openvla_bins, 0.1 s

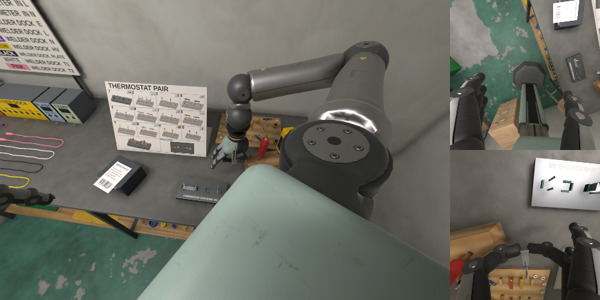R 31 45 706, -4 62 79, -100 -2 -3, 8, tips 0 -14 128, 23 80 145, 0 11 130, -23 78 145. L -336 123 249, 0 62 79, 62 -62 48, 126, tips 0 76 145, 23 -74 147, 0 -74 147, -23 -74 147. Base. Head -52 52. Camera 675, 0 -61 -79

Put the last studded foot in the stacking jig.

124 136 122 128 106 100 0 128 128 128 128 128 128 128 128 128 128 128 128 128 128 128 128 128 128 255 128 128 128 128 128 128 128 128 128 128 128 128 128 128 128 128 128
